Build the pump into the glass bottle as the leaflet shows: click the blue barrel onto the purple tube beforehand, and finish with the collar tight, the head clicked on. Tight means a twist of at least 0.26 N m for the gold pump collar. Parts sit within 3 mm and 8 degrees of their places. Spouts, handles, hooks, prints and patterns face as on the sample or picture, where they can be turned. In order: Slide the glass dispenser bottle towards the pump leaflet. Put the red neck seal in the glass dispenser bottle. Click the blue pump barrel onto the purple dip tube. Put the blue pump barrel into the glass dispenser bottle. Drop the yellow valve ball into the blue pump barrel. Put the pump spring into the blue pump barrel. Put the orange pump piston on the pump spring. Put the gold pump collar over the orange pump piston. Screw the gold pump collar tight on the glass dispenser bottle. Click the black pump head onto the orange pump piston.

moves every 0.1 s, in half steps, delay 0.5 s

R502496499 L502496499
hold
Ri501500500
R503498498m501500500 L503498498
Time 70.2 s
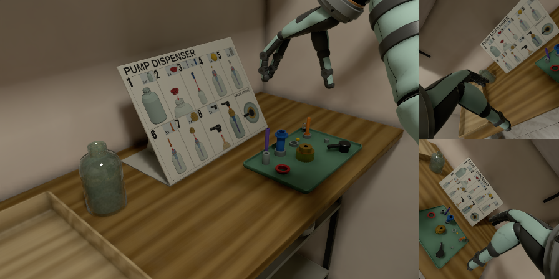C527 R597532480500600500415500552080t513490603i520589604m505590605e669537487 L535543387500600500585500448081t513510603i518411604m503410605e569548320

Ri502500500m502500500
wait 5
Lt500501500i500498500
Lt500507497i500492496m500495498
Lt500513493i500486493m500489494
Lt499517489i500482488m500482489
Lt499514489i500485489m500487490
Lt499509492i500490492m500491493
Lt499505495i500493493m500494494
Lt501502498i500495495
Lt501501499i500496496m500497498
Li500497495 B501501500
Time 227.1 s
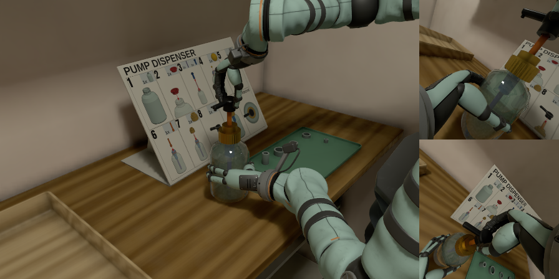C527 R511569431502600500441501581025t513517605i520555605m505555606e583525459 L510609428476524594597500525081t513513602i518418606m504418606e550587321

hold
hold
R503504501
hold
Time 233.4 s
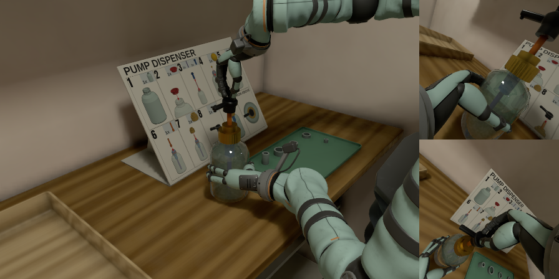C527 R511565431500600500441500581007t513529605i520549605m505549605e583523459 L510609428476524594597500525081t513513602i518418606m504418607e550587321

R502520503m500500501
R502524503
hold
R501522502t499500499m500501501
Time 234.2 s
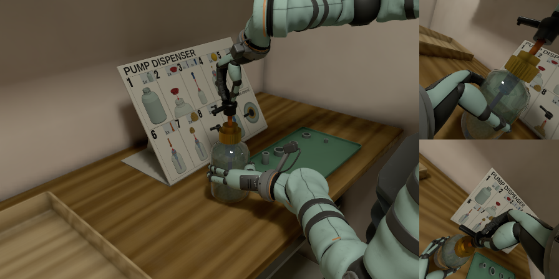C527 R511567431499600500441499581006t513529605i520548605m505549605e583525459 L511609428476524594597500525081t513513602i518418606m504418607e550587321

R502498499i501503500
R502494499i501502500
R503488498i501501500
R503484498t501500500i500499500
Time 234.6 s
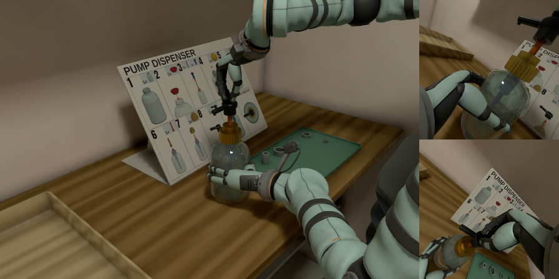C527 R511567431499600500441500581007t513529604i520548605m505549605e583524459 L510609428476524594597500525081t513513602i518418606m504418607e550587321

R502488499m500500499
Ri499498500m500499499
R503496498
hold
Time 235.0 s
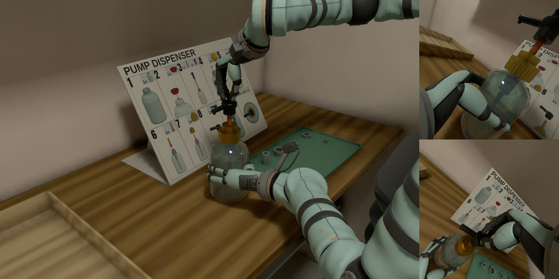C527 R511566431500600500441500581008t512530604i521551606m505550606e583524459 L510609428476524594597500525081t513513602i518418606m504418607e550587321

R503496501t500497501i500503500m500503500 L502500499t500490502i500517502m499509500
R503488501t500491501i500508500m500508500 Lt500497501i500506501m500503500
R504478500t500486501i500514500m500514500 Lt500501500i500499500m500499500
R508466502t500482500i500517500m500517500 Lt499501499i499499500m500499500
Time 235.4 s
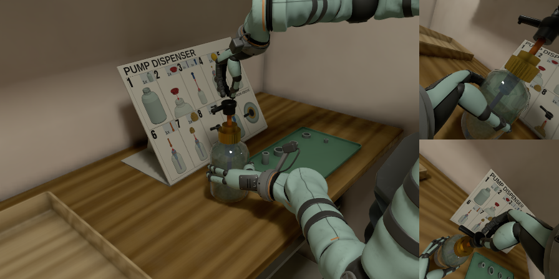C527 R511565431500600500441500581007t512530604i520550606m505550606e583523459 L510609428476524594597500525081t513513602i518418606m504418607e550587321

R519456505t500481500i500518500m500518500 Lt499501499i499499500m500498500
R540462514t500481499i500518499m500518499 L501498497t499501499i499499500m500498500
R556472519t500481499i500518499m500518499 L503496498t499505497i499494497m500492498
R561476523t500483498i500514499m500517500 L503496498t500510493i500485491m500484492
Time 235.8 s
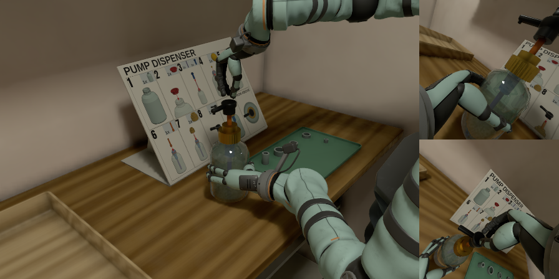C527 R511564431500600500441500581012t512528605i520552606m505552606e583522459 L510609428476524594597500525081t513513602i519417606m504418607e550587321

R557480521i500508500e536486535 L504496495t497513491i500478487m499481490
R542486513i500505499m500506500e528494526 L507490487t500510492i500482488m499483489
R525492509 L507484476i500487490m499487490
R513494502 L510474453t502502497
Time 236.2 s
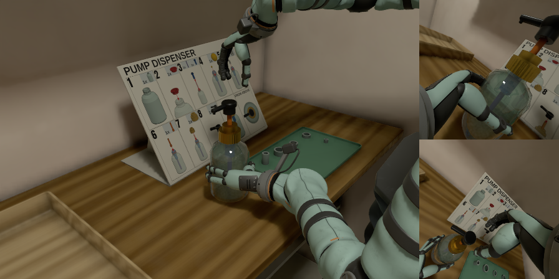C527 R515556433500600500441500581053t512507605i520573606m505573606e586517464 L510609428476524594597500525081t513516600i518415606m504416606e550587321

L517468431t500501498
L522468424t500501498
L521470427
L514476444
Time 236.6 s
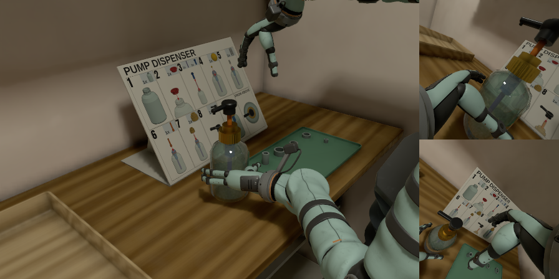C527 R527552437499600500441500581080t512490603i520588605m505589606e593514471 L511608426476524594597500525081t511529593i518396595m504397597e550588319

L511484466
L506492485
L503496496
hold
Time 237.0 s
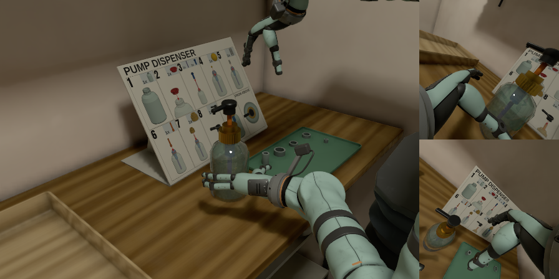C527 R528552437500600500441500581080t512490603i520586605m505590605e594513472 L515602411476525594597499525081t512531589i518390590m503389591e554586301

hold
hold
hold
hold
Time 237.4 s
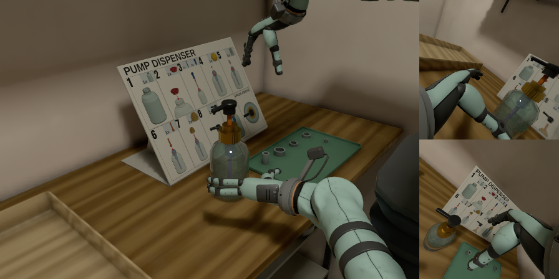C527 R528552437500600500441500581080t512490603i520586605m505590605e594513472 L516599404476524594597500525081t513531589i518390590m503389591e555585297

hold
hold
hold
Ri500503499
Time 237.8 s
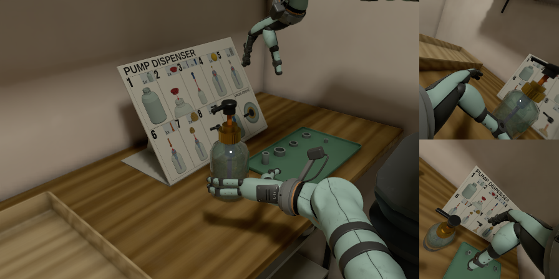C527 R528552437500600500441500581080t512490603i520586605m505590605e594513472 L516599404476524594597500525081t513531589i518390590m503389591e555585297

hold
hold
hold
hold
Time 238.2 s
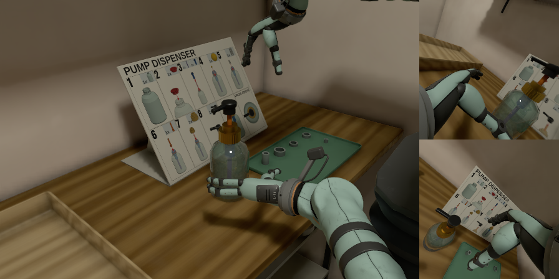C527 R528552438500600500441500581080t512490603i520586605m505590605e594513472 L516599404476524594597500525081t513531589i518390590m503389591e555585297

hold
hold
hold
hold
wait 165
done
